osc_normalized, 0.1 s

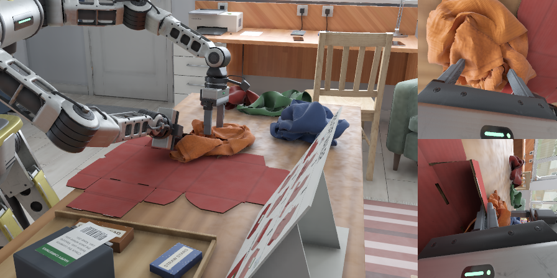R 462 174 40, 30 84 -45, 14 43 89, 2. L 567 197 54, -5 -13 -99, -33 -93 14, 95. Base. Camera 579 -1168 534, -2 93 -35, 100 2 1

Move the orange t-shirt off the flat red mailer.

[0.000, 0.000, 0.000, 0.000, 0.000, 0.000, 1.00, 0.000, -0.006, -0.050, 0.000, 0.000, 0.000, -0.73, 0.000, 0.000, 0.000]
